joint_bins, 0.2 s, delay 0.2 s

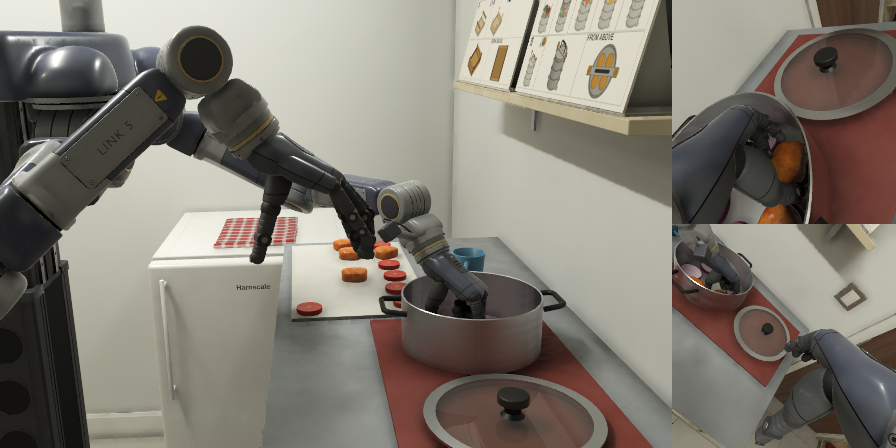R joints 94 76 -53 124 88 -92 15, 358 -333 271, 0 0 -100, 99 17 0, 96, tips 15 -12 123, 21 106 124, 4 106 125, -13 107 122, -28 104 102. L joints 6 61 -72 62 54 -52 21, 578 -96 42, -10 -15 -98, -82 57 0, 39, tips 15 -10 125, 15 -83 126, 6 -43 72, -10 -40 62, -22 -39 56. Torso joints 654. Base. Camera 358 -1072 490, 4 97 -25, 100 -5 -2

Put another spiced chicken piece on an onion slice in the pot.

128 128 128 128 128 128 128 255 128 128 128 128 128 128 128 128 128 128 128 128 128 128 128 129 130 129 131 129 124 129 103 128 128 128 128 128 128 128 128 128 128 128 129 128 128 128 128 128 128 128
